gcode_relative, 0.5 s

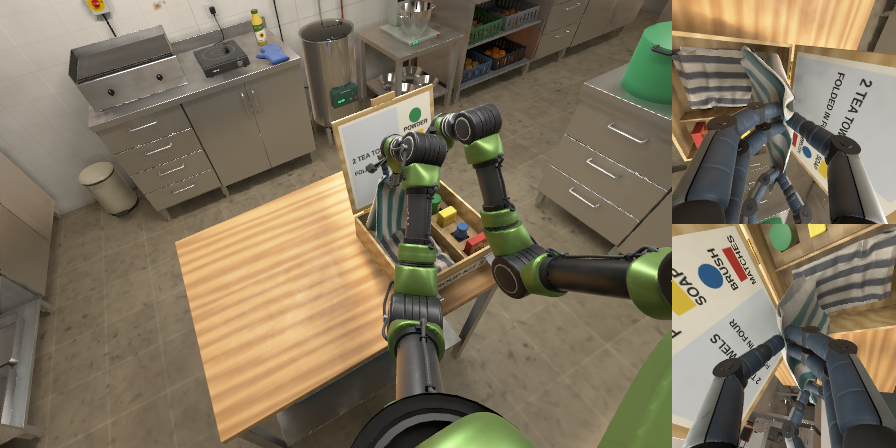R 686 -255 325, 33 16 -93, -91 30 -27, 0, tips 0 -7 145, 12 9 146, -12 9 147. L 685 -137 326, 34 -6 -94, 94 0 34, 0, tips 0 11 144, 12 -10 145, -12 -4 147. Base. Camera 114 250 952, 61 -22 -76, -46 -88 -11

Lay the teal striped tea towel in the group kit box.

T1 G91 G1 X45.3 Y-0.2 Z-29.4 A0.3 B0.5 C0.0 S0.0
T2 G91 G1 X44.1 Y-0.5 Z-29.8 A0.0 B1.0 C-0.1 S0.0
